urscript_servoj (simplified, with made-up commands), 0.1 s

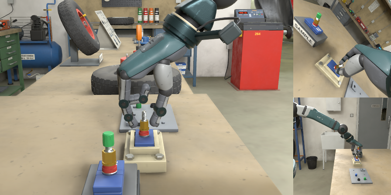R joints 16 17 101 25 -5, 621 -146 65, -1 -5 -100, 98 -20 1, 8, tips 14 30 125, 15 63 126, 7 43 69. Torso joints 486. Camera 787 335 240, -32 -91 -26, -94 34 -1
servoj([0.2758, 0.2926, 1.7591, 0.4368, -0.0873])
rq_move(233)
set_thumb([0.014, 0.030, 0.125])
set_index([0.015, 0.063, 0.126])
set_middle([0.007, 0.043, 0.069])
set_torso([0.486])

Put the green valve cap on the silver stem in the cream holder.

servoj([0.2761, 0.2924, 1.7600, 0.4357, -0.0844])
rq_move(235)
set_thumb([0.015, 0.030, 0.124])
set_middle([0.007, 0.043, 0.073])
